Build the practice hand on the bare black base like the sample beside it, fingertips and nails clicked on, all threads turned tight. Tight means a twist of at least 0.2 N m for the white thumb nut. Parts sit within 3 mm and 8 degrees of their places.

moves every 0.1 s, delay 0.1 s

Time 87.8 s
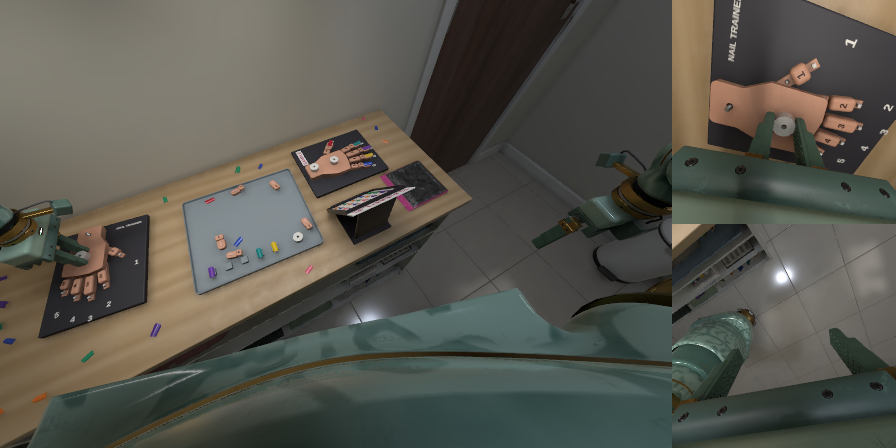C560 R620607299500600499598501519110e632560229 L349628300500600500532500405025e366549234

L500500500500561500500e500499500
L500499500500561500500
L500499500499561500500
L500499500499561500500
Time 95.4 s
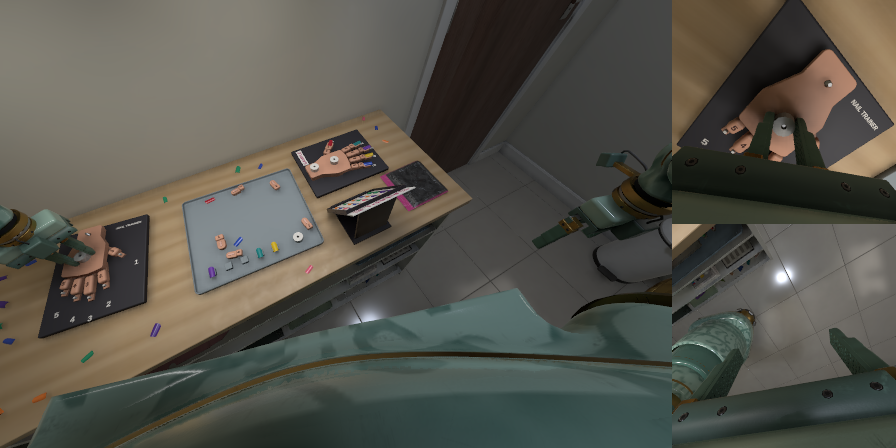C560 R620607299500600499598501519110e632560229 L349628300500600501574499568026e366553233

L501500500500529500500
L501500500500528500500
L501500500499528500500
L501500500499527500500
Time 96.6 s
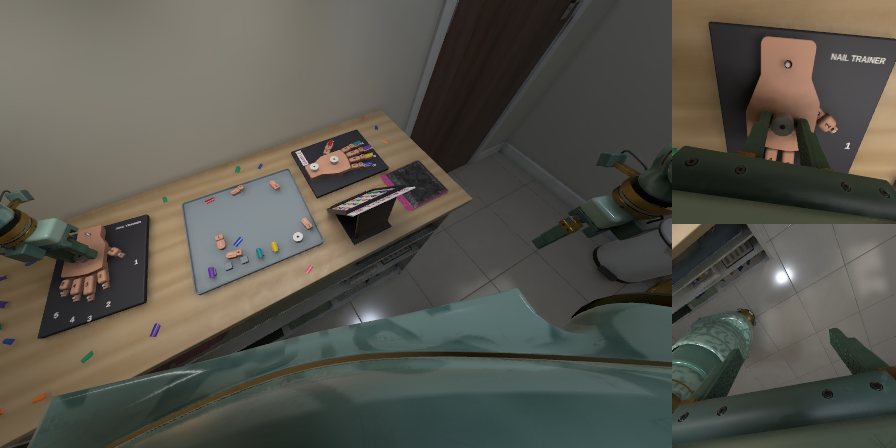C560 R620607299500600499598501519110e632560228 L349628301500600500596500528034e366553233

L499500499500449500500
L500499499500447501500
L500499499500446501500
L500500500500446500500
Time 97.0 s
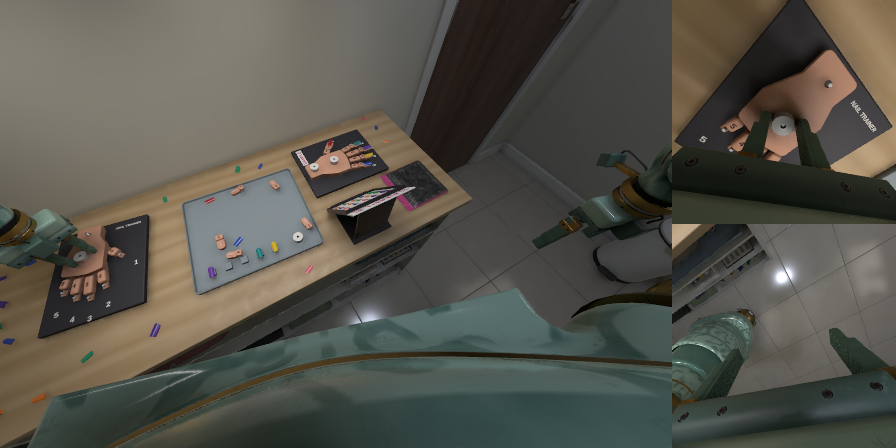C560 R620607299500600499598501519110e632560228 L349628300500600500551500586034e366553233

L500500500500447500500
L500500500500447500500e499494502
L500499500500447500500
L500499500500446500500
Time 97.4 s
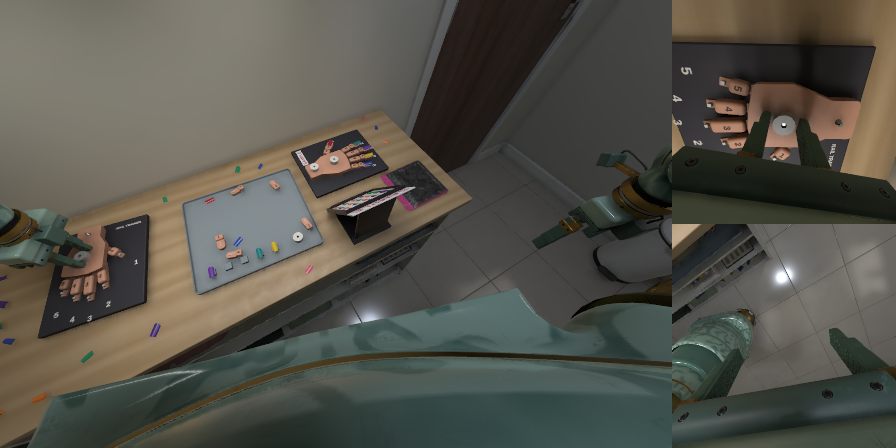C560 R620607299500600499598501519110e632560228 L349628300500600500466500594034e366551233

L500500500500447500500
L500500499500451501500
L500500499500457501500
L500500500500473500500
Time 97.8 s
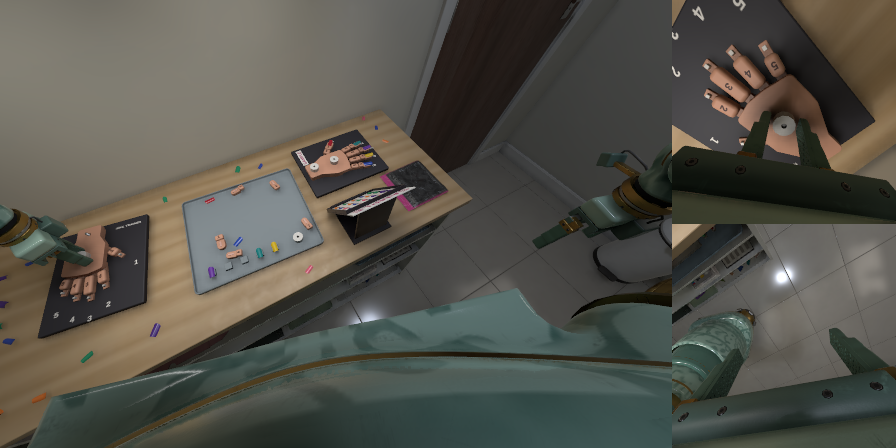C560 R620607299500600499598501519110e632560228 L349628300500600500416500555034e366551233

hold
hold
hold
L500499500500517500466
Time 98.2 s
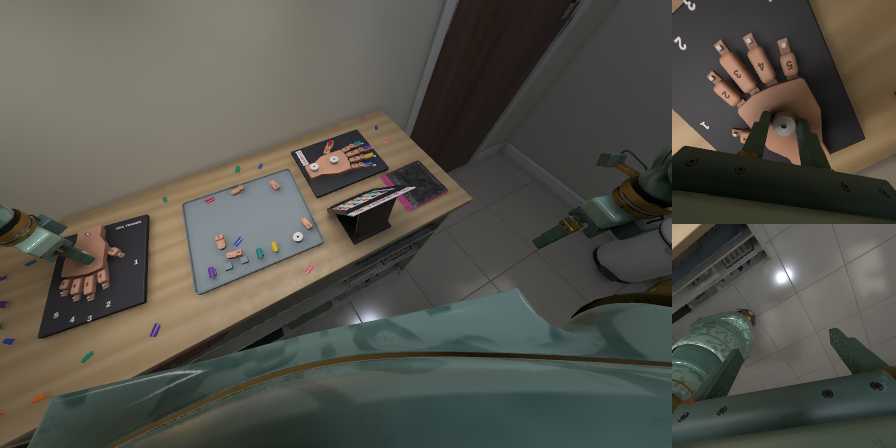C560 R620607299500600499598501519110e632560228 L349628301500600500409500541034e366551234

L500500499500535500500
L500500499500545500500
L500500499500549500500
L500500500500551500500
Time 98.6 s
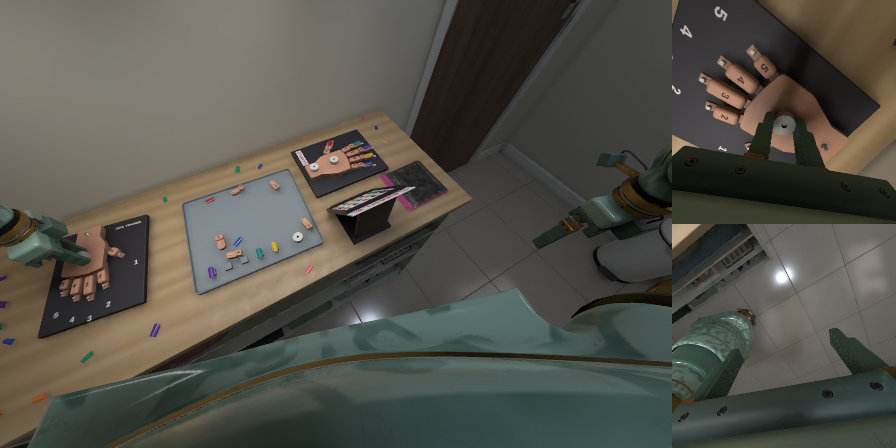C560 R620607299500600499598501519110e632560228 L349628300500600500439500579026e366551233

L500500500500552500500
L500500500500552500500
L500500500500551500500
L500500500500548500500
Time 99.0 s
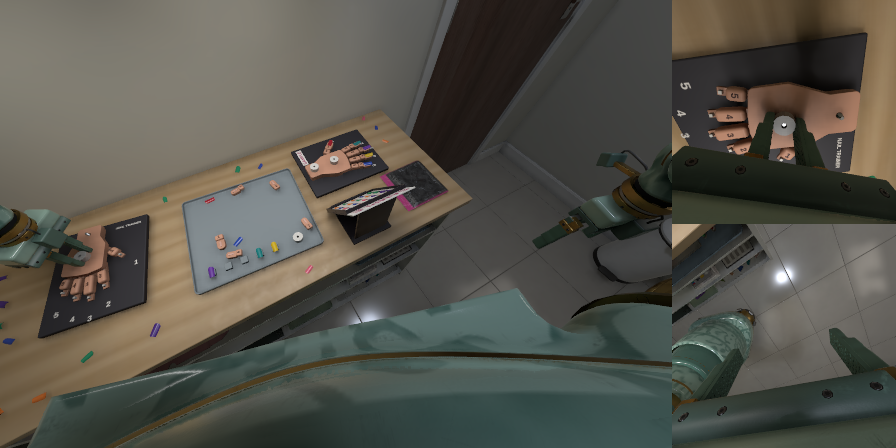C560 R620607299500600499598501519110e632560229 L349628300500600500517500598026e366553233

L500500500500544500500e500498501
L500500500499538500500
L500500500500533500500
L500500500500530500500
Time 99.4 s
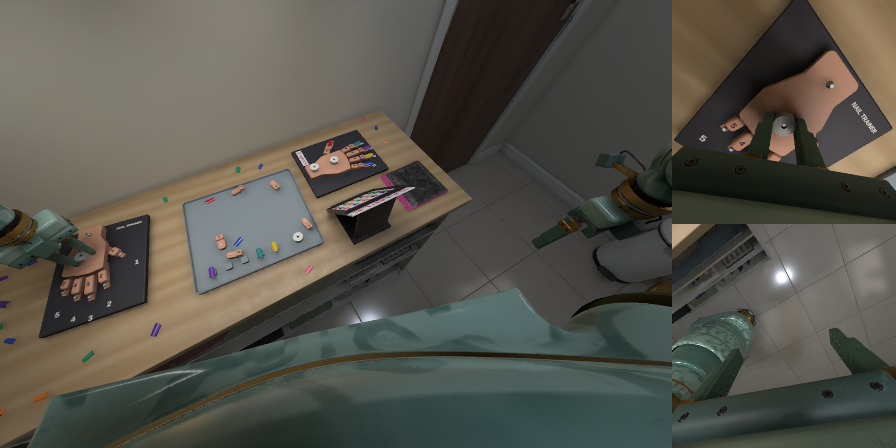C560 R620607299500600499598501519110e632561229 L349629300500600500567500574025e366553233

L500500500500529500500
L501500500500529500500
L501500500500528500500
L500500500500519500500
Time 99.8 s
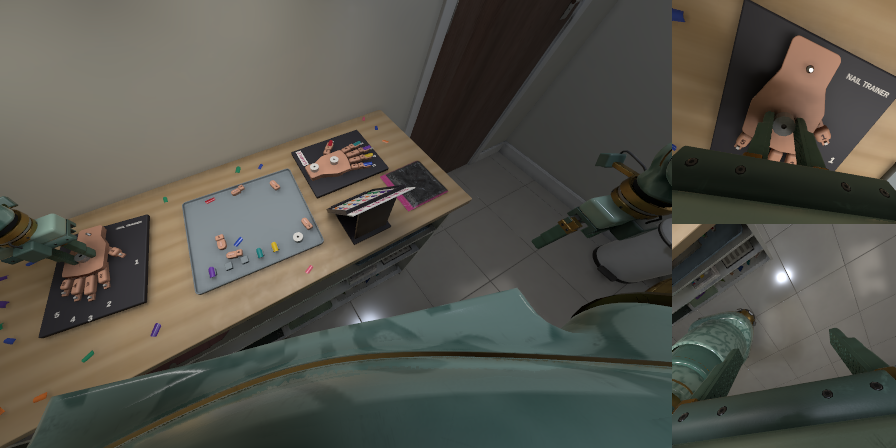C560 R620607299500600499598501519110e632561229 L349629300500600501591500542026e366553233

hold
hold
hold
L501500500500501500510
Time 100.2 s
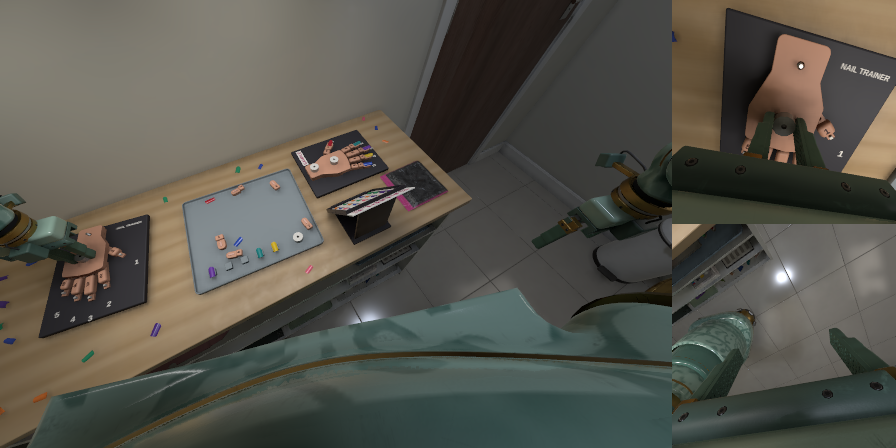C560 R620607299500600499598501519110e632561229 L349629300500600501593500537026e366553233

L501500500500501500508
hold
hold
L499495500
L499486500
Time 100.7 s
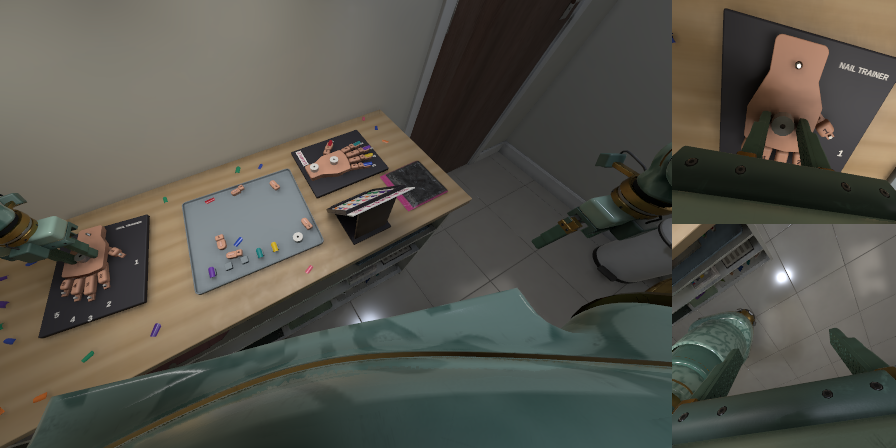C560 R620607299500600499598501519110e632561229 L349629301500600500593500536034e366553233

L501483500
L505489500500498500500
L514495501500495500503
L527497504500490500500
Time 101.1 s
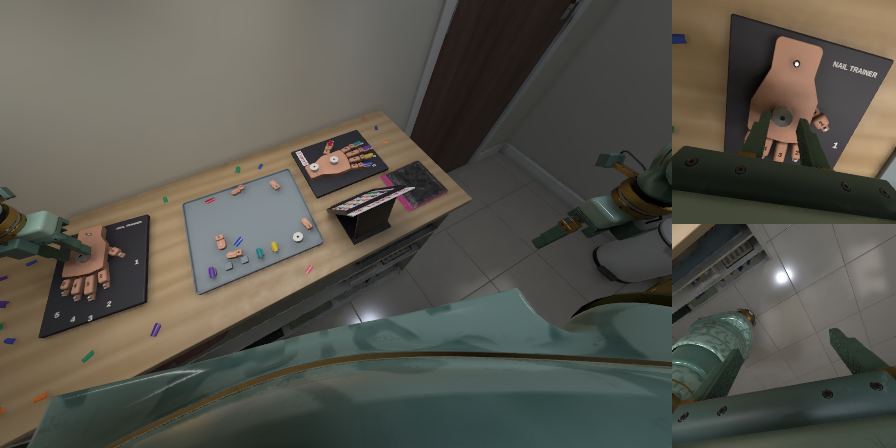C560 R620607299500600499598501519110e632561229 L350623301500600501593500538035e366551231

L541498505500485500500
L553499507500481500500
L560500508500478499500
L563500509500476499500
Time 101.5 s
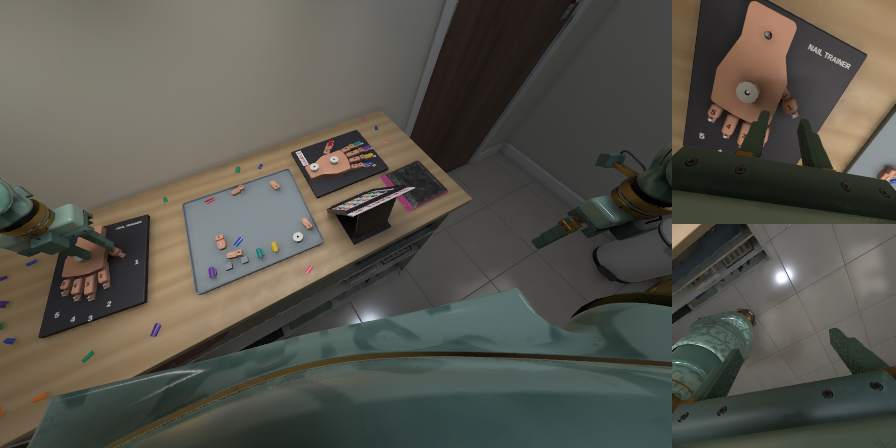C560 R620607299500600499598501519110e632561229 L366623303500600501584500555037e366551231

L564500509500476499500
L564500508500476500500e507507524
L564500508500476500500
L564500508500476499500
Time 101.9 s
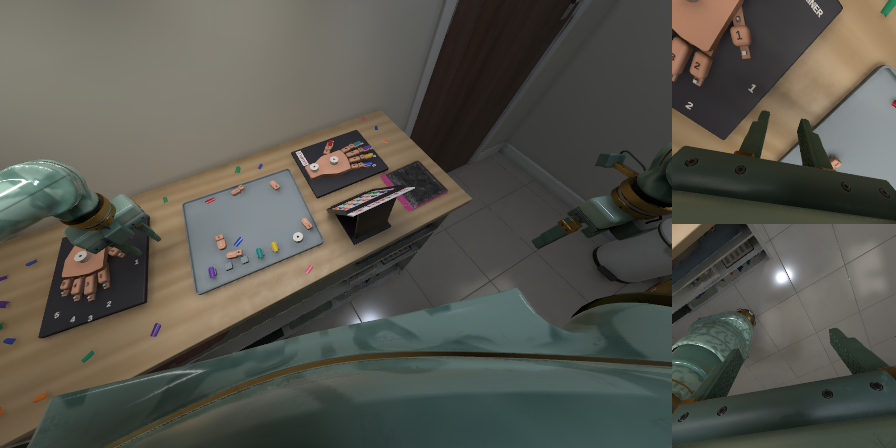C560 R620607299500600499598501519110e632560229 L393623306500600501560500580037e368554238

L564500508500476499500
L564499509500476499500
L564499509500476499500
L564500508500476499500
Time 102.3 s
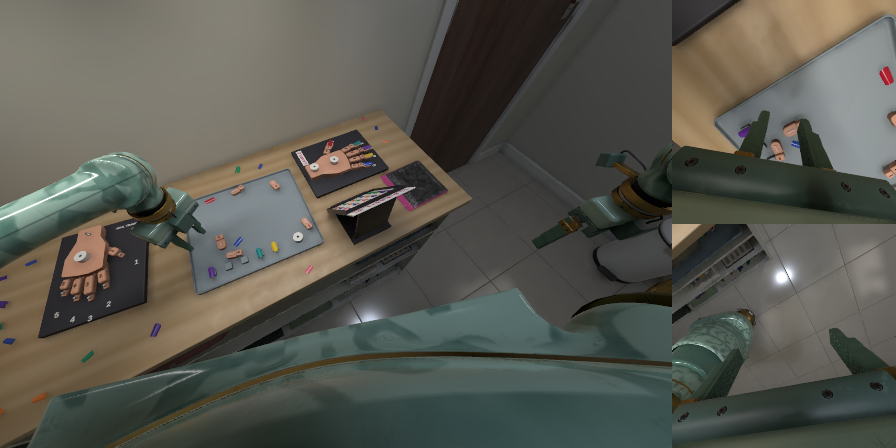C560 R620607299500600499598501519110e632560229 L420622309500600500529500596037e375559253

L564500508500476500500
L564500508500475500500
L563500509500476499500
L562502508500476499500
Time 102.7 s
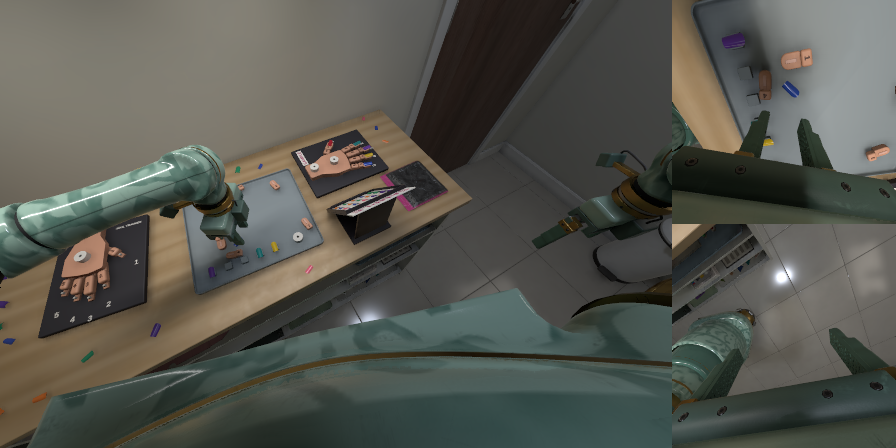C560 R620607299500600499598501519110e632560229 L447623312500600500494500600037e388562270

L557507507500479500500
L548514506501482500500
L533515504501487499500
L518510502500493499500
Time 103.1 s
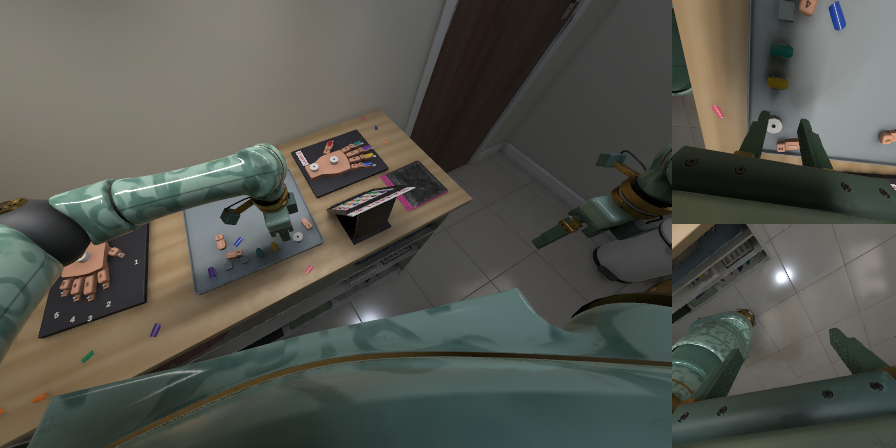C560 R620607299500600499598501519110e632560229 L471626315499600500464500593037e407565283

L507504501500497499500
hold
L500501500
hold
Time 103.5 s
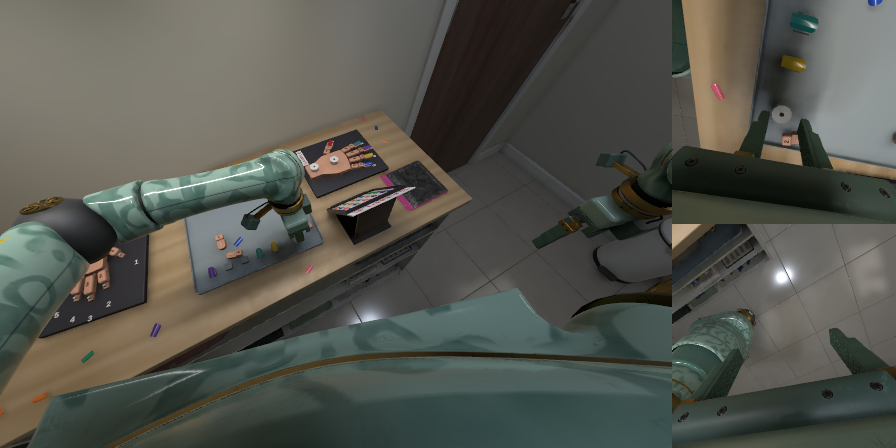C560 R620607299500600499598501519110e632560229 L477629316500600500458500591037e411567284

hold
hold
L500502497
L500504495
L499507496
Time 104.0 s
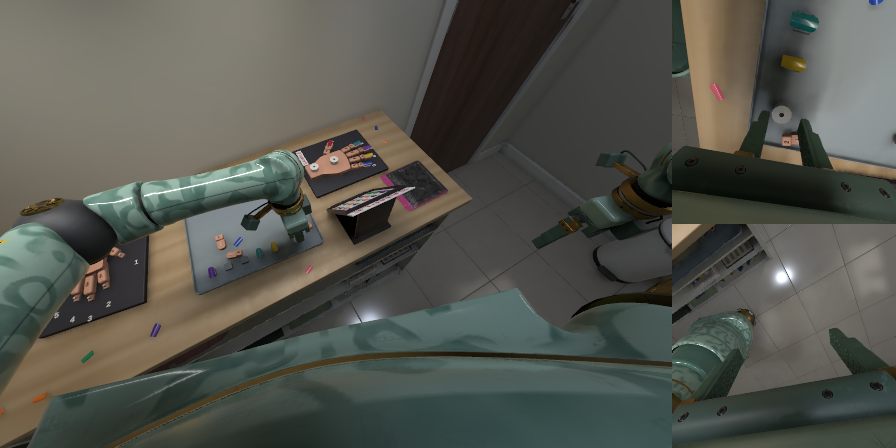C560 R620607299500600499598501519110e632560229 L477629316500600500458500591037e411567284

L499509499
L500509500
L500508499
L500505499
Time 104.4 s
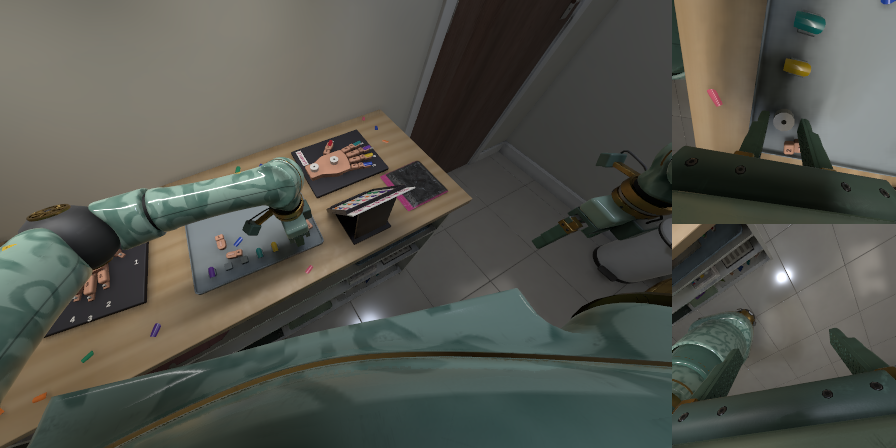C560 R620607299500600499598501519110e632560229 L476633315500600500458500591037e411569283

L500503500500500500463
hold
hold
hold
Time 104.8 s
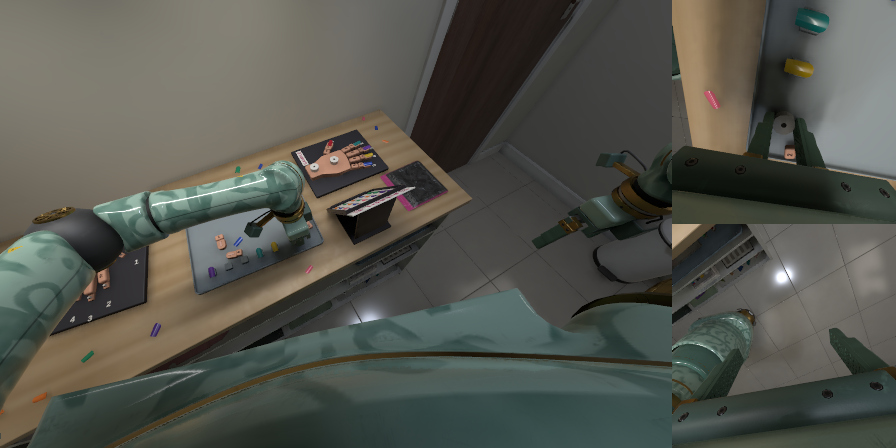C560 R620607299500600499598501519110e632560229 L476634315500600500458500591026e412570283

L500499500
L500489500
L499478500
L496476500500498500500
L492481499500493500500
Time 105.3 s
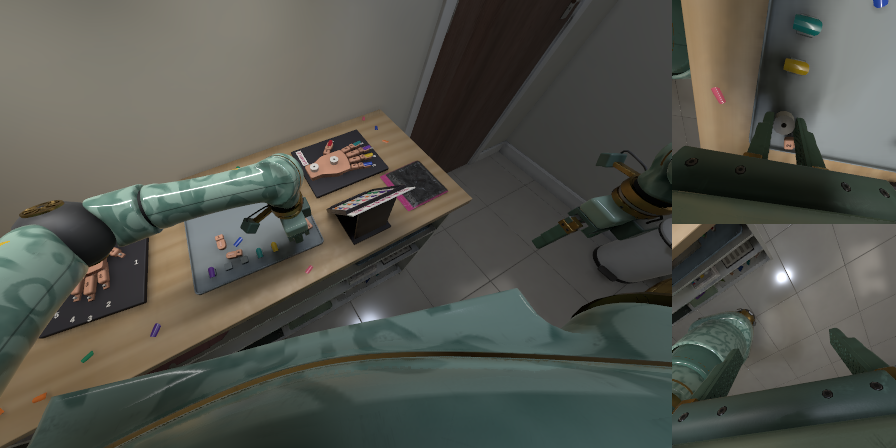C560 R620607299500600499598501519110e632560229 L476628315500600500458500591026e411567284

L479483499500483500500
L463485500500472500500
L449490500500461500500
L439496500500454500500
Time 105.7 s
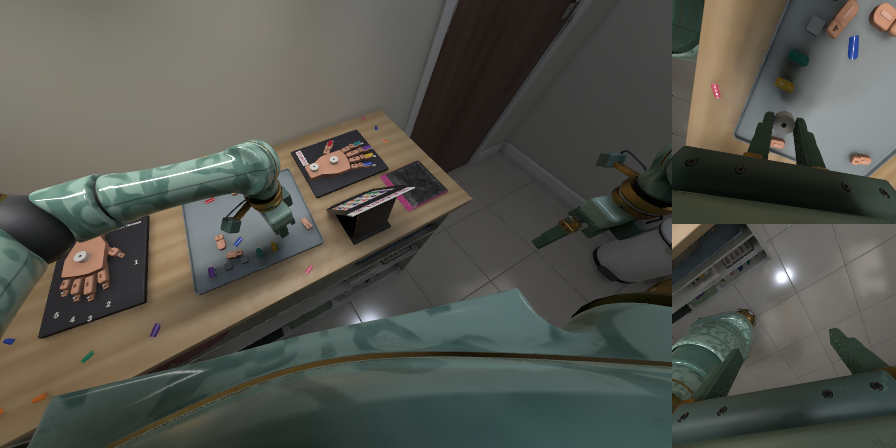C560 R620607299499600499598501519110e632560228 L462622315500600501426500567026e398560280

L435500499499450500500
L434500499499449500500
L433500499500448500500
L433500499500448500500
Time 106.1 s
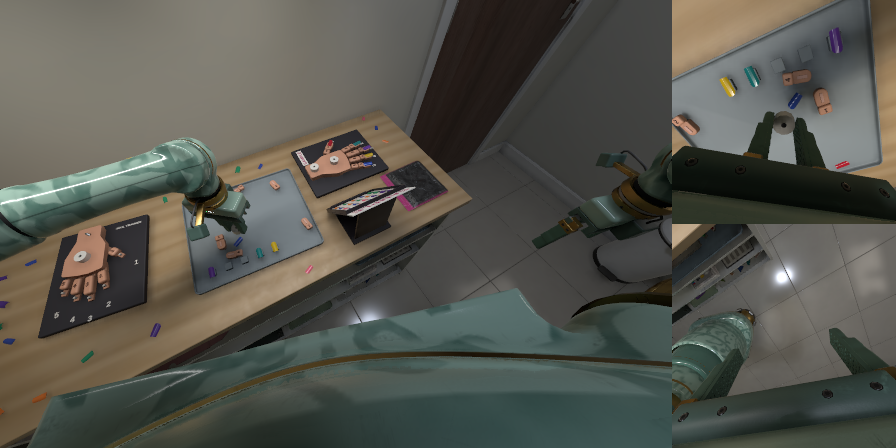C560 R620607299499600499598501519110e632560228 L437622315501600500400501508026e385556269

L434500499500449501500
L434500500500449501500
L434500500500449500500
L433499499500448500500
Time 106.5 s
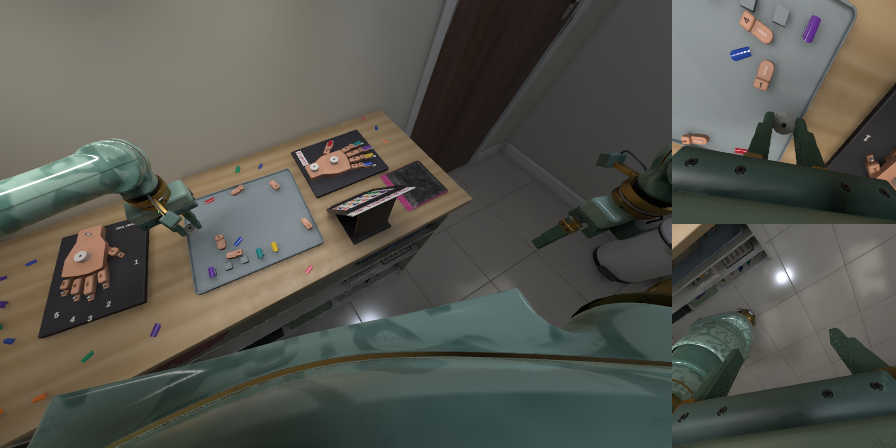C560 R620607299499600499598501519110e632560228 L409622316500600500423500437026e374551255

L434499499500448501500
L434500500500449501500
L434500500500449501500
L434499499501449501500
